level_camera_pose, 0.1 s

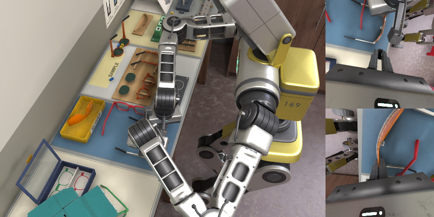R 6 1010 742, -4 98 17, -98 -1 -17, 2. L -27 919 594, 10 93 36, 96 0 -27, 12. Base. Camera 1040, 1 77 64, 100 -1 0
R501752435496598517402499483002 L493730399510593536596500473012 B500500500

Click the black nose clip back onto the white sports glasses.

R501753436496598517402499483018 L493730399510593536596500473000
